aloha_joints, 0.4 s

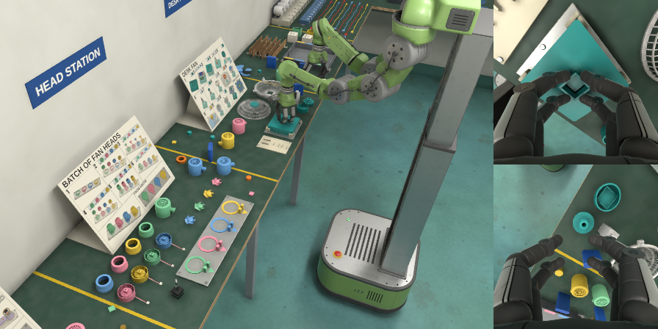R joints 18 5 19 92 112 158 58, 472 -325 138, 0 0 -100, 81 58 0, 33, tips 19 -25 147, 18 25 147, -18 25 146, -18 -25 146. L joints -29 22 25 41 147 106 -49, 530 -55 46, -1 0 -100, 71 -71 0, 11, tips 18 13 145, 18 -14 145, -18 -15 145, -18 13 145. Torso joints 786. Base. Camera 71 1606 1197, 27 -72 -64, -93 -38 3
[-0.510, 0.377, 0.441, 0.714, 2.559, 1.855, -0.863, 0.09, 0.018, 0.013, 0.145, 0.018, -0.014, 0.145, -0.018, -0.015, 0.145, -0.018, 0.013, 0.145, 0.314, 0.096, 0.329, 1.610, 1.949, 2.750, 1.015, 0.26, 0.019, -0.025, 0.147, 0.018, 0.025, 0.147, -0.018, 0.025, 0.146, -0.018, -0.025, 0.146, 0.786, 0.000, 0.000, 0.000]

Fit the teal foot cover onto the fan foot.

[-0.510, 0.358, 0.463, 0.731, 2.546, 1.879, -0.874, 0.00, 0.018, 0.003, 0.141, 0.019, 0.004, 0.138, -0.017, 0.004, 0.138, -0.017, -0.005, 0.138, 0.315, 0.087, 0.335, 1.617, 1.947, 2.754, 1.010, 0.27, 0.019, -0.025, 0.147, 0.018, 0.025, 0.147, -0.018, 0.025, 0.146, -0.018, -0.025, 0.146, 0.787, 0.000, 0.000, 0.000]
